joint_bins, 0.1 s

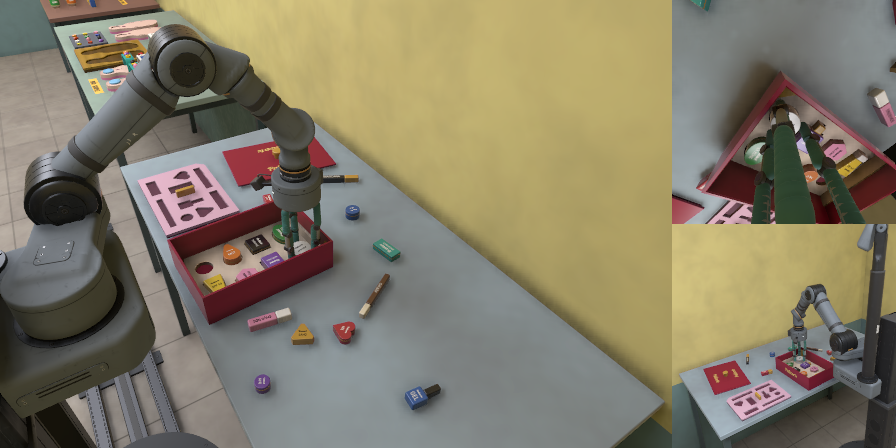R joints -73 80 45 96 -12 45 -10, 504 106 42, 0 0 -100, -14 -99 0, 48. Torso joints 719. Base. Camera 152 -615 755, 41 66 -63, 85 -53 0

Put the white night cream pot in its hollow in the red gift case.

128 128 129 128 128 126 129 84 128 128 128 128
